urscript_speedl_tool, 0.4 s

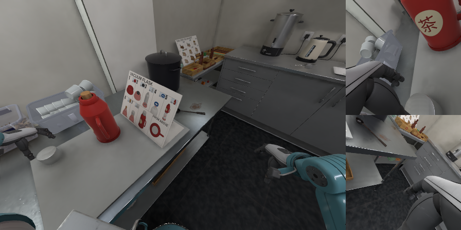R 348 452 202, 0 100 0, 25 0 97, 96, tips 15 -12 123, 21 106 124, 4 106 125. L -593 467 293, 1 100 2, -6 2 -100, 93, tips 15 7 125, 21 -101 126, 4 -101 125. Base. Head 14 43. Camera 575, 0 68 73, 100 0 0

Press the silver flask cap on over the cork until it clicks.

speedl(in_tool([0.000, 0.000, 0.000, 0.00, 0.00, 0.00]), a=5) # right
rq_move(0) # right
set_thumb([0.000, 0.000, 0.000]) # right
set_index([0.000, 0.000, 0.000]) # right
set_middle([0.000, 0.000, 0.000]) # right
speedl(in_tool([-0.011, 0.010, 0.027, 0.00, 0.00, 0.01]), a=5) # left
rq_move(10) # left
set_thumb([0.000, 0.000, 0.000]) # left
set_index([0.000, 0.000, 0.000]) # left
set_middle([0.000, 0.000, 0.000]) # left
set_base([0.000, 0.000, 0.000])
set_head([0.00, 0.00])
